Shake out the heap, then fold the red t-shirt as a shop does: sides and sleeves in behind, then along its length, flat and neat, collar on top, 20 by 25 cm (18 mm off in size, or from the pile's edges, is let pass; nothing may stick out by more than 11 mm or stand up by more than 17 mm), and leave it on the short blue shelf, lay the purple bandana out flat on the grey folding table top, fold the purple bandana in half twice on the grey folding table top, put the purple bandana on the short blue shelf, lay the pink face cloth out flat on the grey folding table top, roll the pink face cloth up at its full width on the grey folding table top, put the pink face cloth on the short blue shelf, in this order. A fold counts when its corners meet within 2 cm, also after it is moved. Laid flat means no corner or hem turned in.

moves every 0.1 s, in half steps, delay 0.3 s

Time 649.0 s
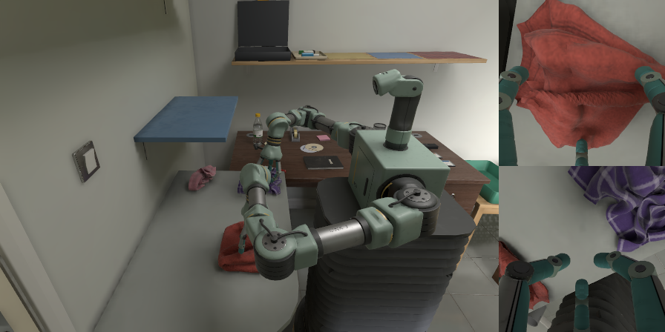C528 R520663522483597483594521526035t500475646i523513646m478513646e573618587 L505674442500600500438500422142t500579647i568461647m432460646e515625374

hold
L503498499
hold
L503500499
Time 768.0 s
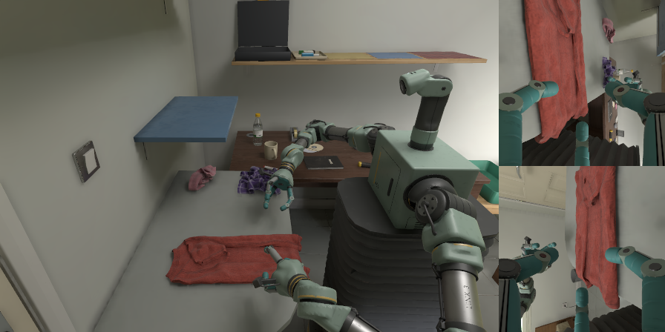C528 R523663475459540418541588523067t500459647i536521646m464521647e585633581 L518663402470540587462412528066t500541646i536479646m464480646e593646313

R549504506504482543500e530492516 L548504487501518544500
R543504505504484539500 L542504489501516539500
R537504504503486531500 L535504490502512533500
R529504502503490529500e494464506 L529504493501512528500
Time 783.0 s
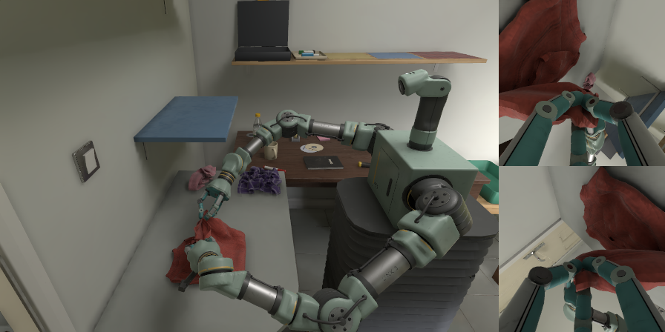C528 R460662454456547423589533469003t500492647i509504648m493507648e543606533 L460662417467546583408466482001t500506647i507499648m493489648e548654357

R477548501495524468500e485536440 L477546501500476466500
R484540500496522473500e490540451 L485540503499478472500e487490525
R491532500496516477500 L490532501501484478500e485492531
R497518501499510486500 L496516503
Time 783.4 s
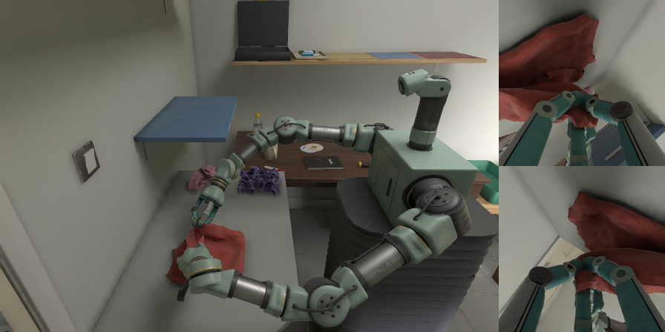C528 R454669454456552427589516458002t500492647i510503648m493507648e539609523 L454669417467552579406483471001t500506647i507499648m493489648e544651362

L501506503499496493500
hold
hold
hold
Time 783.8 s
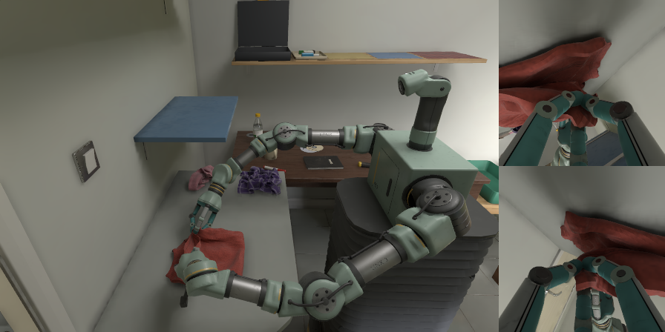C528 R451676454457557430586501448002t500492647i510503648m493507648e538613517 L452676417467556576408497461001t500506647i507500648m494489648e542650366

hold
hold
hold
L504494502
R505496503
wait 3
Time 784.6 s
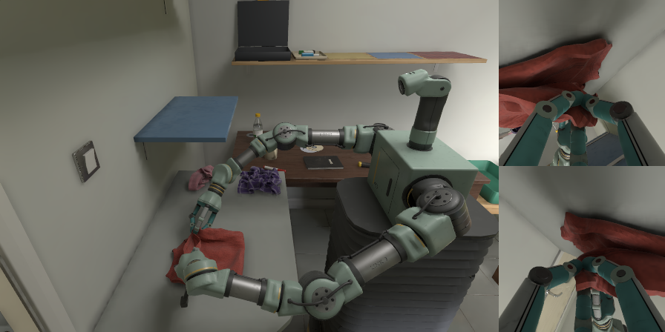C528 R451676454457557430585501448002t500492647i510503648m493507648e538613517 L452676417467557575408498461001t500506647i507500648m494489648e542650366

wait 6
R504500502497504496500 L504500502502496496500
R503502504496508491500 L503502499503492490500
R501508503491514484500e499524490 L501508498506486481500e494492511
R500510504489518478500e500528488 L499510497507482474500e493490517
R500514504488522473500e500532488 L499514497509478471500
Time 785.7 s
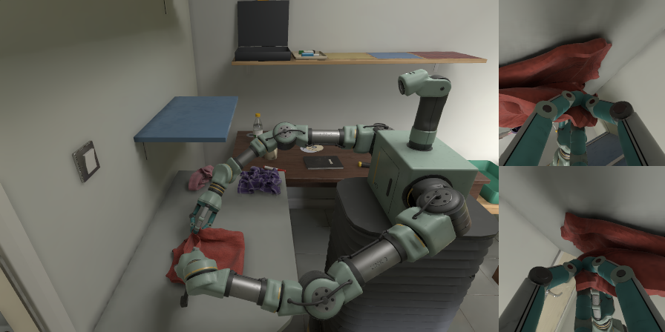C528 R451676454457557430585501448002t500492647i510503648m493507648e538613517 L451676417467557575408498461001t500506647i507500648m494489648e542650366

R499514506488522473500e500528484 L500514500509478471500
R501516503488522473500e499530481 L502518501509478471500
R501520503487520474500e501540482 L502520501509478471500
R504520502487518477500 L502518501509482475500
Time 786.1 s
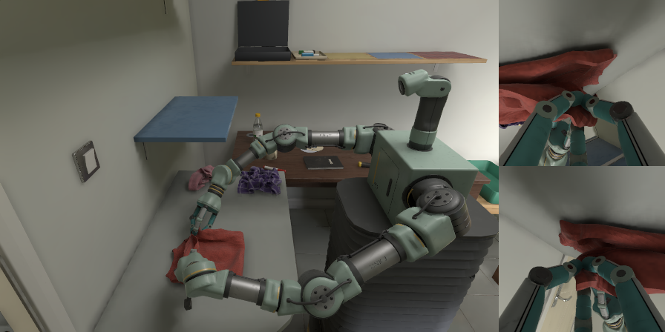C528 R451678455457558431579488440002t500492647i510503648m493507648e538615517 L451678417467558574413511452001t500506647i508500648m494489647e541650367

R504516502490514481500 L502516501508486481500
R504508502 L504508502506492489500
R504502500
R506498501498500499500
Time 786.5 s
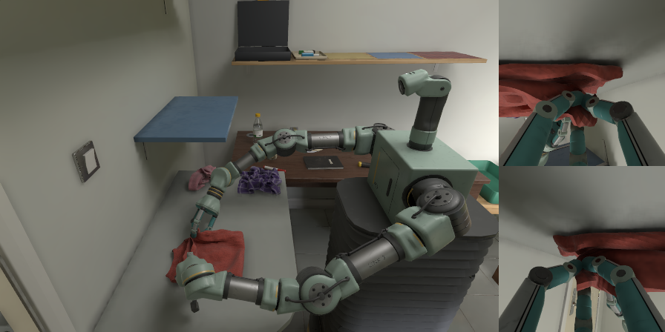C528 R450682455458560432569472433002t500493647i510503648m494508648e538619515 L450682417468560573423528443001t500506647i508500648m494488647e540650370

Rm531478472
hold
Ri471489477
hold
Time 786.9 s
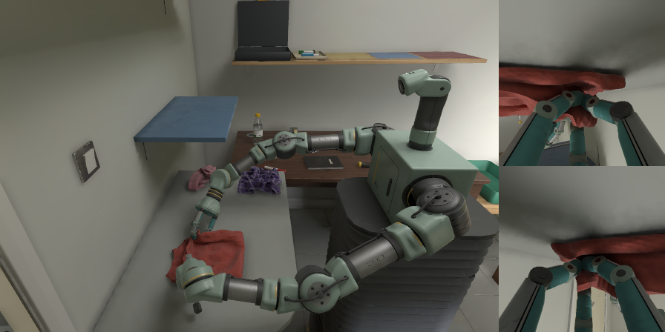C528 R450684455459560432565467431002t500493647i510502647m494508648e538621514 L450684417468560574426534441001t500506647i508500648m494488647e540650370

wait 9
R504494505503496506500t500521486i473489479m526477476 L503494499497506505500t500478485i468514474m526523476
R503492506506492510500t500508493i486496490m512485487 L502492496495510509500t500491492i483506486m513516487
R503490506506492510500t500490499i504506499m493496497 L502490496495510509500t500510499i503494496m494505497
Rt500486500i512511501m484501499 Lt500513500i512489499m486500500
